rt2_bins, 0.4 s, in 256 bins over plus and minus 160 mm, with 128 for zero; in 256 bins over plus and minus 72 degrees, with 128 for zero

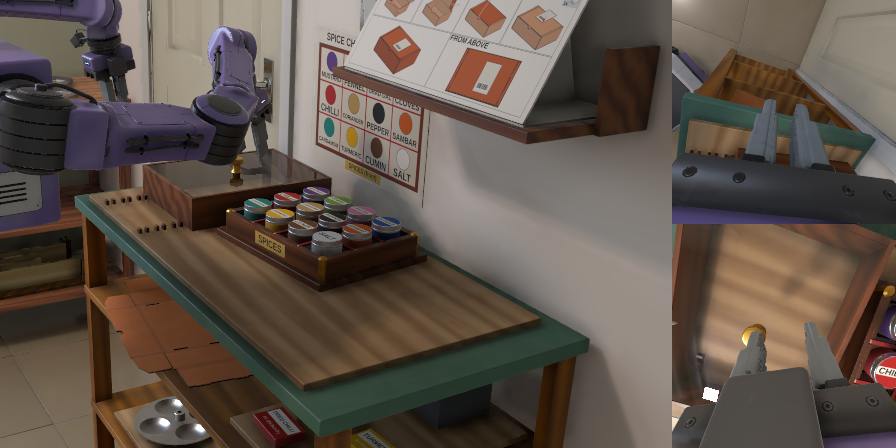R 607 65 972, 27 9 -96, 41 -91 3, 42. L 479 395 1003, 19 7 -98, 98 8 20, 18. Base. Camera -349 -1414 1466, 59 73 -35, 79 -61 5

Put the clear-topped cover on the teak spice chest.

0 124 142 128 130 127 141 141 128 128 128 128 128 128 206 128 128 128
